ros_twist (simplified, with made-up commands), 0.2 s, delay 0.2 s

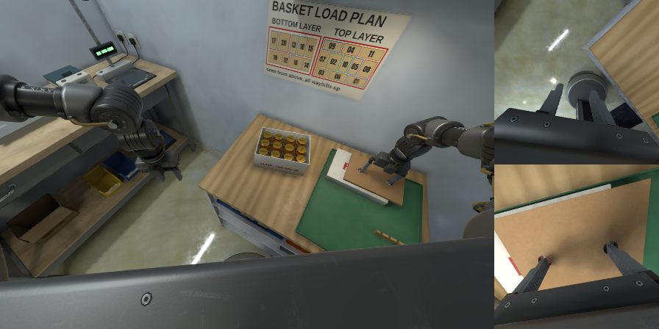R 475 -645 65, 0 0 -100, -60 -80 0, 110. L 442 239 221, 0 0 -100, 0 -100 0, 50. Base. Head -5 55. Camera 123 -6 726, 57 -5 -82, -8 -100 0

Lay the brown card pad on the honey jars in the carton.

right_twist: {linear: {x: -0.001, y: 0.004, z: -0.015}, angular: {x: 0.00, y: 0.00, z: 0.00}}
right_gripper: {position: 0.110}
left_twist: {linear: {x: 0.000, y: 0.000, z: 0.000}, angular: {x: 0.00, y: 0.00, z: 0.00}}
left_gripper: {position: 0.050}
cmd_vel: {linear: {x: 0.000, y: 0.000}, angular: {z: 0.00}}
head: {pan: 0.00, tilt: 0.00}
